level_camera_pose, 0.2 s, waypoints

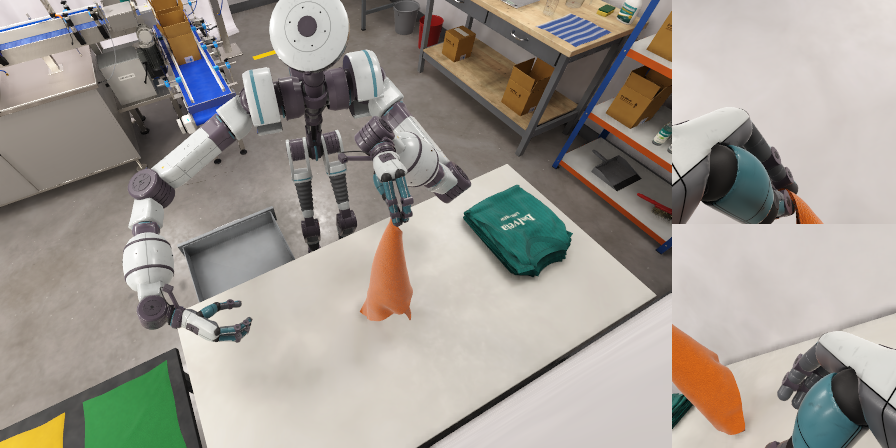R -350 1073 443, 75 42 51, 56 1 -83, 50, tips 21 23 153, 30 93 154, 6 94 154. L 113 693 517, 21 58 -79, -14 81 56, 0, tips 19 -50 153, 30 -65 156, 6 -58 151. Base. Camera 2094, -4 81 59, 100 5 0
R413768361575542551556501417050t500500500i500500500m500500500 L528673379521558421486581556000t500500500i500500500m500500500 B500500500

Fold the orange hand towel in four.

R413768361575543551556501417050 Lt507463482i498529486m501505497
